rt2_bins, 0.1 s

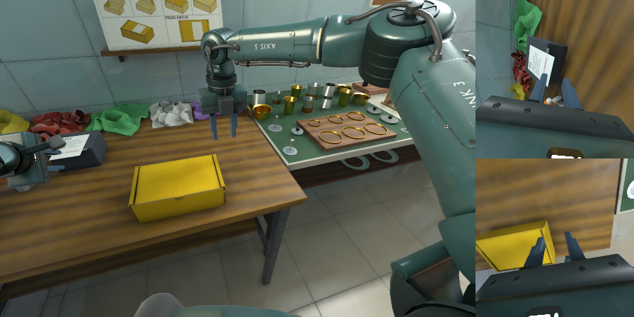R 558 -144 141, -1 1 -100, -5 -100 -1, 40. L 642 289 98, 76 -4 -65, -65 2 -76, 30. Base. Camera 110 -28 439, 72 -25 -64, -33 -95 0

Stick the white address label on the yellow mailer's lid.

0 128 128 128 128 128 128 162 128 128 128 128 128 128 186 128 128 128
